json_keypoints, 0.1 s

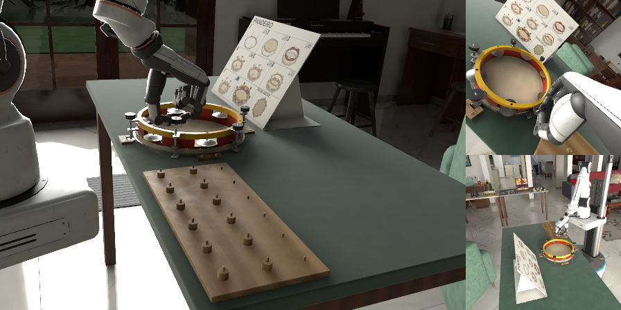R 496 157 82, 0 -1 -100, 100 -9 0, 9, tips 25 45 154, 26 86 156, 9 64 89, -14 61 79, -31 60 72. Base. Camera -70 -664 426, 62 69 -38, 76 -65 6
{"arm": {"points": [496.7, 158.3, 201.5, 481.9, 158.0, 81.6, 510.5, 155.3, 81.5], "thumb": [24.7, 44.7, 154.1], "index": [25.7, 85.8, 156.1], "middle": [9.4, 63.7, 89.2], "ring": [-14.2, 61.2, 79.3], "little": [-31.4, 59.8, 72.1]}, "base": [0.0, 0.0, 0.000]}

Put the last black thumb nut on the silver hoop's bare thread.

{"arm": {"points": [496.1, 159.9, 196.0, 486.0, 160.6, 76.0, 505.9, 158.7, 76.0], "thumb": [25.5, 52.9, 151.2], "index": [26.7, 77.6, 152.6], "middle": [9.4, 63.8, 89.2], "ring": [-14.4, 61.6, 79.1], "little": [-30.9, 59.8, 72.1]}}
